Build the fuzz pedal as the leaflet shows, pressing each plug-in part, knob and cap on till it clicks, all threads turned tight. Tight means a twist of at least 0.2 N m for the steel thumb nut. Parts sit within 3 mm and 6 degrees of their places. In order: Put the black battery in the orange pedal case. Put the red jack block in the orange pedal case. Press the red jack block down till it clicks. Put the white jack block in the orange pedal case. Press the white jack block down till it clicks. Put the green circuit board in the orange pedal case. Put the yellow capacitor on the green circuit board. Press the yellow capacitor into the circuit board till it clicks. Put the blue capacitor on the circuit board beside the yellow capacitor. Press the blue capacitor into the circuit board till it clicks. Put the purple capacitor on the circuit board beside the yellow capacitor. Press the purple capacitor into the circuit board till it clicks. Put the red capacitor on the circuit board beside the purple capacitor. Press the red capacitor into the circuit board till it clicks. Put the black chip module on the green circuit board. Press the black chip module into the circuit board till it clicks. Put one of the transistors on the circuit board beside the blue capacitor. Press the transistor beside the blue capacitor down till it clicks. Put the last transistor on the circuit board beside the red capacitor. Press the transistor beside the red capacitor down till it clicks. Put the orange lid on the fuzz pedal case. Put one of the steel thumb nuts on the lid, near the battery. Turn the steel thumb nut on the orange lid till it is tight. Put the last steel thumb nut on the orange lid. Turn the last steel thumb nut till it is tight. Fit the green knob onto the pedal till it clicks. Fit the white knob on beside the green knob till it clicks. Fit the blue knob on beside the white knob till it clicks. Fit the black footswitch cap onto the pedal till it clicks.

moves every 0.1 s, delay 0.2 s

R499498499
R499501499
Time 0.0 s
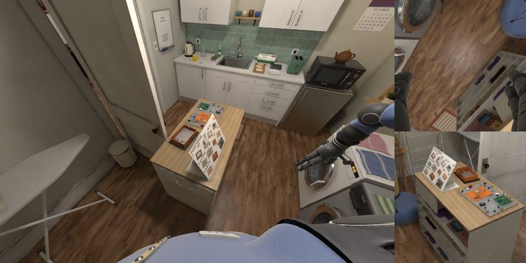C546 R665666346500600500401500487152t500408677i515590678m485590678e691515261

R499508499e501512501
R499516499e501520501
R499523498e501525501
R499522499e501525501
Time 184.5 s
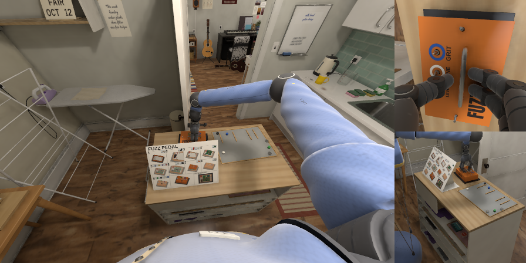C547 R492695422494599513503513401024t500478676i515522676m485526677e592567377

R500501498m500501502
R500501497
R500501497m500499501
R499493498i500508503
R499482498t500497500i500510503m500501500
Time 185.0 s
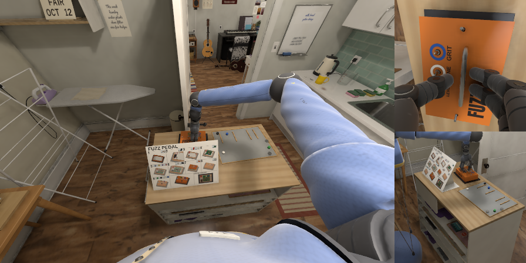C547 R492695422494599513503513401025t500477676i515524678m485526679e592567377

R510477496500504501500t500496500i500502500m500500499
R527481493499510501500t500497500i500495498m500499499
R542490490498514501500i500493498
R550498489497517501500e544500484
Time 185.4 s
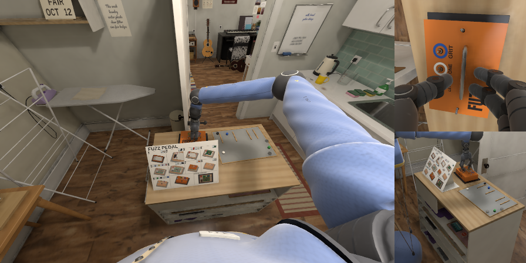C547 R494689421494599513500513401031t500475676i515532680m485526679e596564376

R553503489497519502500e546503481
R553503489498519501500i500498500e545506479
R553503488497519501500e543505478
R553503488497519501500e543503476
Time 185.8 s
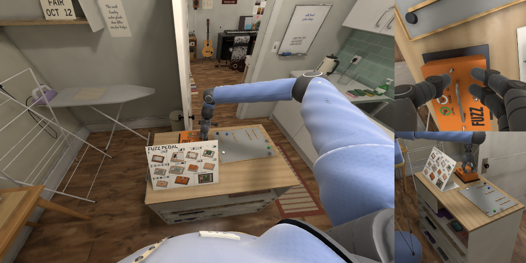C547 R515687417494599511476510404029t500474676i515526678m485525678e614563370

R554504488498519501500e541502475
R554503488498519501500
R553503488497518501500
R554503488497519500500
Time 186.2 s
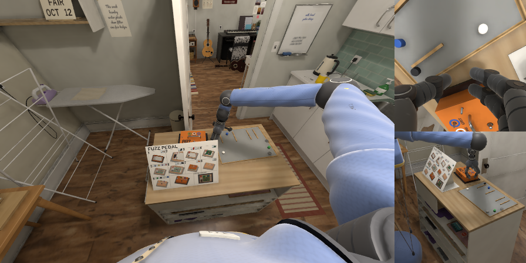C547 R541690412496599509446506416028t500474676i515525678m485525678e638565356

R554504488498519500500
R553504488498519500500e534499470
R554503488498519500500
R553502489498519500500
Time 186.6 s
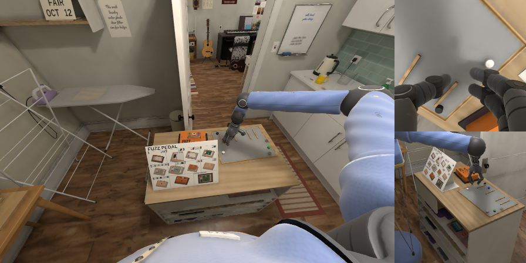C547 R565692407497600507424502435028t500474676i515525678m485525678e653565343

R553503488498519501500
R553503488498519500500
R554503488498519500500e524497470
R554503489498519500500e522496471
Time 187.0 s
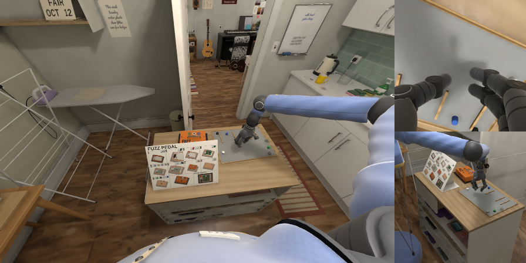C547 R586693404497600505410500456028t500474676i515524678m485525678e663565333

R554502489499519500500e521498470
R553503488499519499500e518498473
R553502488498519499500
R553502488498519499500
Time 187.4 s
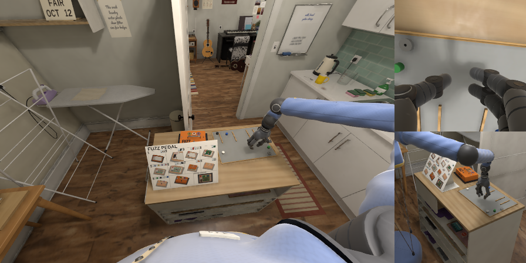C547 R613696399498600503401499487028t500474676i515524678m485525678e675563317

R546506490499516499500
R536511492499512499500
R521509495500508499500
R508503497
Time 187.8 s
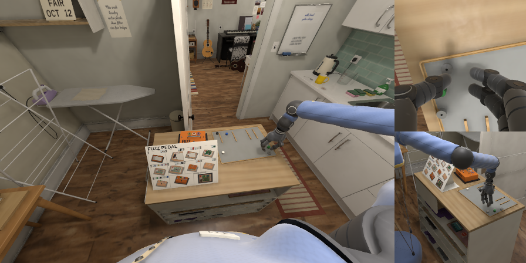C546 R634698395499600501401499513028t500474676i515524678m485525678e680564308

hold
R499498499500500500500
hold
hold
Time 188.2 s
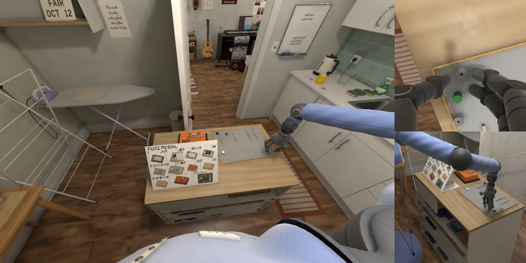C547 R638700394500600501402500518028t500474676i515524678m485525678e680564307

R499505499
R499514499
R499519500
R499518500
